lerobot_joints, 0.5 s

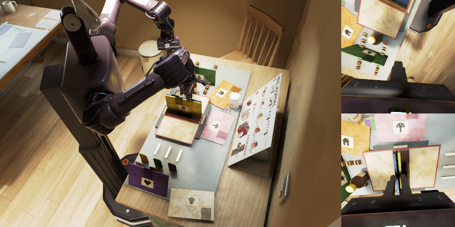R joints 117 -4 -123 95 -53 24 38, 432 55 174, 1 0 -100, -50 -87 0, 14. L joints 134 69 -128 127 -84 14 -139, 378 298 245, 0 0 -100, -98 22 0, 0. Torso joints 823. Base. Camera 314 -815 1185, 1 62 -79, 98 -15 -10
{"right_j1.pos": 117.3, "right_j2.pos": -3.6, "right_j3.pos": -123.3, "right_j4.pos": 94.7, "right_j5.pos": -52.9, "right_j6.pos": 23.9, "right_j7.pos": 38.3, "right_grip.pos": 13, "left_j1.pos": 133.9, "left_j2.pos": 68.7, "left_j3.pos": -127.8, "left_j4.pos": 126.7, "left_j5.pos": -84.0, "left_j6.pos": 13.8, "left_j7.pos": -139.1, "left_grip.pos": 0, "t1.pos": 823.1, "forward.pos": 0.0, "left.pos": 0.0, "turn_left.pos": 0.0}

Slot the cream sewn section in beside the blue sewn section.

{"right_j1.pos": 119.8, "right_j2.pos": -2.5, "right_j3.pos": -121.4, "right_j4.pos": 95.5, "right_j5.pos": -54.6, "right_j6.pos": 26.2, "right_j7.pos": 38.1, "right_grip.pos": 13, "left_j1.pos": 133.9, "left_j2.pos": 68.7, "left_j3.pos": -127.8, "left_j4.pos": 126.7, "left_j5.pos": -84.0, "left_j6.pos": 13.8, "left_j7.pos": -139.0, "left_grip.pos": 0, "t1.pos": 823.0, "forward.pos": -0.1, "left.pos": 0.0, "turn_left.pos": 0.0}
